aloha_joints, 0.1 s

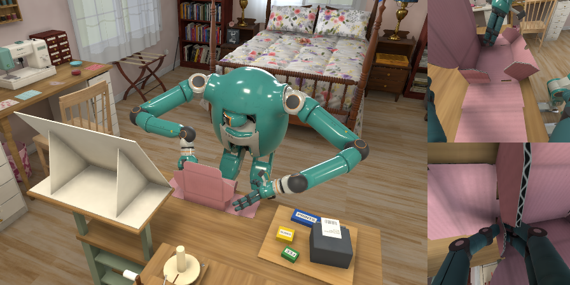R joints 75 58 -59 126 45 -76 -8, 497 -95 26, 48 22 -85, -10 97 20, 0, tips 0 -6 143, 12 8 147, -12 7 147. L joints 51 73 -41 108 129 -44 8, 455 127 48, 6 -88 -47, -99 1 -14, 126, tips 0 102 127, 12 -102 129, -12 -103 129. Torso joints 402. Base. Camera 1393 394 884, -79 -33 -52, -39 92 1
[0.890, 1.268, -0.715, 1.887, 2.243, -0.774, 0.141, 1.00, 0.000, 0.102, 0.127, 0.012, -0.102, 0.129, -0.012, -0.103, 0.129, 1.317, 1.017, -1.033, 2.202, 0.778, -1.321, -0.148, 0.00, 0.000, -0.006, 0.143, 0.012, 0.008, 0.147, -0.012, 0.007, 0.147, 0.402, 0.000, 0.000, 0.000]

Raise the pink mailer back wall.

[0.902, 1.252, -0.735, 1.895, 2.216, -0.749, 0.167, 1.00, 0.000, 0.102, 0.126, 0.012, -0.102, 0.129, -0.012, -0.102, 0.129, 1.316, 1.012, -1.038, 2.183, 0.787, -1.316, -0.158, 0.00, 0.000, 0.006, 0.139, 0.012, -0.014, 0.133, -0.012, -0.015, 0.135, 0.402, 0.000, 0.000, -0.001]
